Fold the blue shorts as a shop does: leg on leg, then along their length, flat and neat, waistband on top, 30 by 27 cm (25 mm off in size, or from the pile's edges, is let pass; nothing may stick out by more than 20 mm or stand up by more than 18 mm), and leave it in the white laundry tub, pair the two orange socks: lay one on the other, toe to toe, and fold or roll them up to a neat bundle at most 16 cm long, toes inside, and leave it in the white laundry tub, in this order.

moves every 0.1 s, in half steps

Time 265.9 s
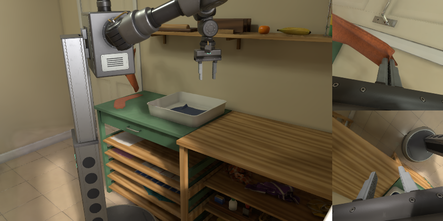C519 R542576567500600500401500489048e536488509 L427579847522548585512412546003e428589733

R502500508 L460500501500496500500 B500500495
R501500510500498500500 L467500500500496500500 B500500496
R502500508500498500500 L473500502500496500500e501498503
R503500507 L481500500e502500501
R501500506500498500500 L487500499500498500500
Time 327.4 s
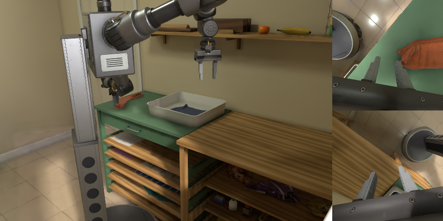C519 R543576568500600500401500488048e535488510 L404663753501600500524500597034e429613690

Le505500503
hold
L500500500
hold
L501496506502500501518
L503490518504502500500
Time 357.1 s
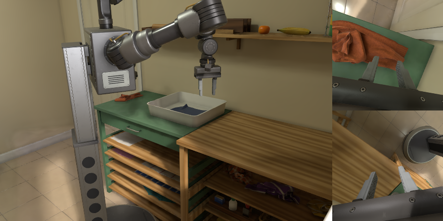C519 R542595568500600500401500488048e536507510 L425653834499596529562478575040e407597745

R500528500e500528500 Le503528502
R501532498e500532500 Le503530502
R501536498e500536500 Le505532503
R500540500e500540500 Le507534504
R500542500e500542500 Le508536505
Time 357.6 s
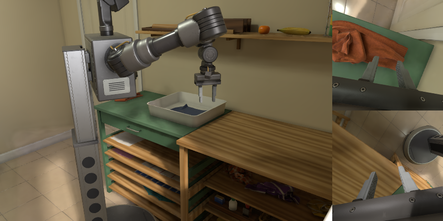C519 R543603568500600500401500488048e536515510 L425653834499596529562477575040e408605746

R500542500e500544500 Le510536506
R498544499e500546500 Le513536506
R498548499e500546500 L500498500e513536506
R500548500e502546501 Le515534507
R500550500e502548501 Le514532508
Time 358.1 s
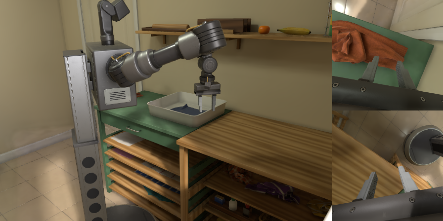C519 R542615568500600500401500488048e536527510 L425653834500596529562477575040e411614747

R500550500e502548501 Le514532508
R500548500e500548500 L500500500e515532510
R500548500e500548500 Le516532508
R500546500e500546500 Le516530508
R501544498e500544500 Le515528510
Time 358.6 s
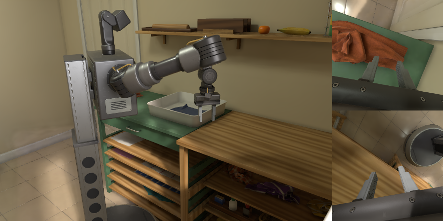C519 R542627568500600500401500488048e536538511 L425653834499596529562477575040e415622749

R501542498e498544499 L500500500e515528510
R500540500e498542499 Le515528510
R500536500e498540499 Le515526510
R500532500e497536498 L500500500e514524508
R498528499e498532499 Le511520509
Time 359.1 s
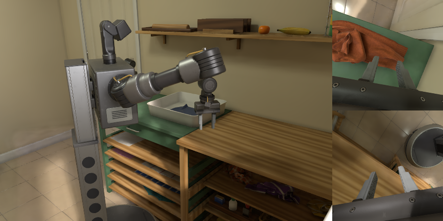C519 R543637568500600500401500488048e536549510 L425653834499596529562477575040e419628751

R498526499e498526499 Le507514507
R500522500e500520500 Le506510506
R500518500e500516500
R500512500e500512500 L500502500
hold
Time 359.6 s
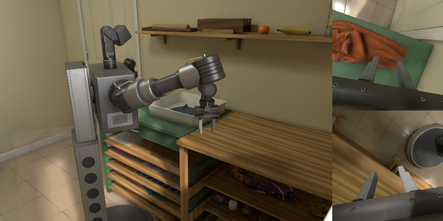C519 R542642568500600500401500488048e535554510 L425653834499596529562478575040e420631753

R500502500
hold
hold
L507504504498502503500
L511508509497504508500
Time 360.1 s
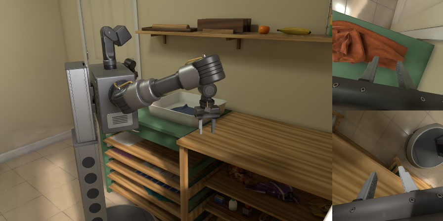C519 R542642568500600500401500488048e535554510 L426654834498596528563479575040e420631753

L514514516496506510500
L515518517495506511500
L517520518494506513500
L517522518496506514500
L517524518497508512500
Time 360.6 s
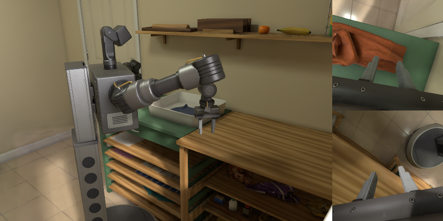C519 R542642568500600500401500488048e535554510 L430659839489596525569489572040e417624756

L517526515495508511500
L513528513495508508500
L510528511496506507500
L509526508497506505500
L507520507500504504500
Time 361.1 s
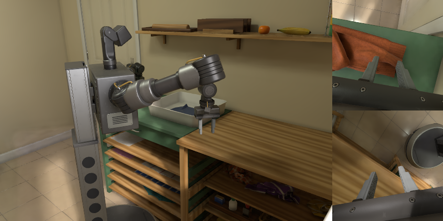C519 R542642568500600500401500488048e535554510 L433666841484596522573497568040e419618758

L504512505
hold
hold
hold
L500504500
L497508501
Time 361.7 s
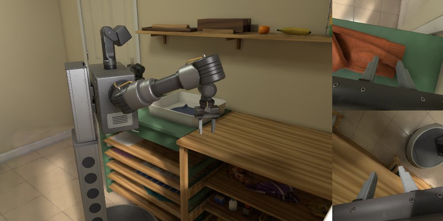C519 R542642568500600500401500488048e535554510 L433667842483596522573497568040e419617758

L497514501499500502500
L496516502
L497516501
L497514501
L497514501
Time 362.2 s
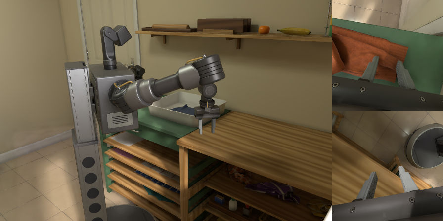C519 R542642568500600500401500488048e535554510 L432670842482596522573498568040e419617758

L497512501
L497508501
hold
hold
hold
L500502500
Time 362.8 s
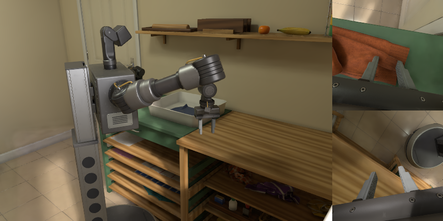C519 R542642568500600500401500488048e535554510 L432672842482596522573498568040e419617758

L500504500
L499506502
hold
L499504502
hold
L499506502
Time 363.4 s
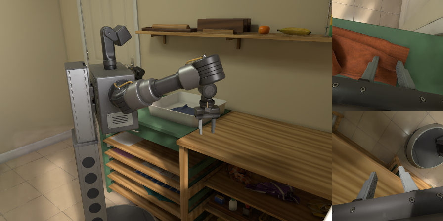C519 R542642568500600500401500488048e535554510 L432673843483596522573498568040e419617759

hold
L497508501499502502495
L497508498
L495508497500500500490
L495508497
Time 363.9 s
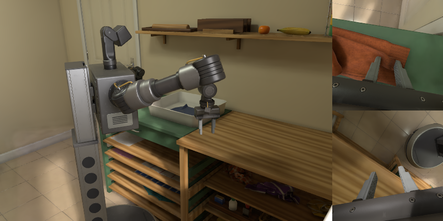C519 R543642568500600500401500488048e535554510 L431673842482596522574498567030e419617758

L495508497498500499495
L493510496
L493508496499500502494
L493508496
L495510497499500502495
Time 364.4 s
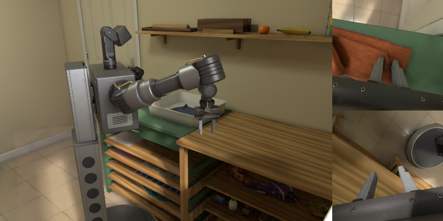C519 R543642568500600500401500488048e535554510 L430673842483596522574498568020e418619758

L493510496
L494510494497500501494
L494510494
L495510497499500502497
L493510496
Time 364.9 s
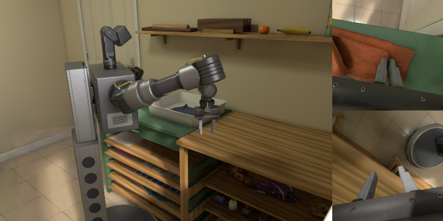C519 R542642568500600500401500488048e535554510 L429673841483596522574498568006e417619758

hold
L495510497
hold
hold
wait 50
L497500498
